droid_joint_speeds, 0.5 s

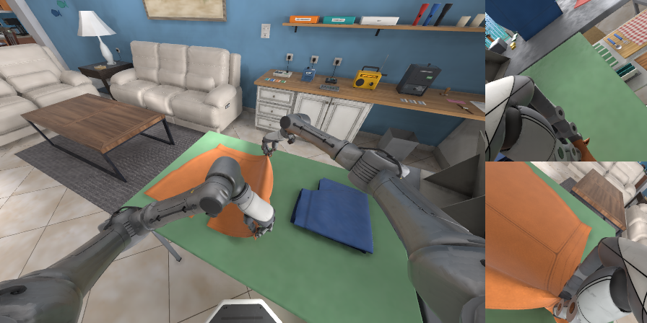R joints 62 35 -53 64 87 -59 -34, 789 -151 75, 0 0 -100, 45 90 0, 0, tips 18 47 134, 18 62 135, 5 57 136, -11 54 132. L joints 41 24 -51 135 70 -88 -13, 362 -52 122, 0 1 -100, 37 93 1, 0, tips 17 -39 135, 27 -54 136, 7 -55 137, -11 -51 132. Torso joints 712. Base. Camera 139 -2 636, 73 -1 -69, -2 -100 0

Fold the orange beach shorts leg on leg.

[0.02, 0.00, 0.00, 0.00, 0.00, -0.02, 0.02, 1.00, 0.000, 0.000, 0.000, 0.000, 0.000, 0.000, 0.000, 0.000, 0.000, 0.000, 0.000, 0.000, 0.04, 0.03, 0.07, 0.03, 0.09, -0.02, 0.02, 1.00, 0.000, 0.000, 0.000, 0.000, 0.000, 0.000, 0.000, 0.000, 0.000, 0.000, 0.000, 0.000, 0.000, 0.000, 0.000, 0.000]
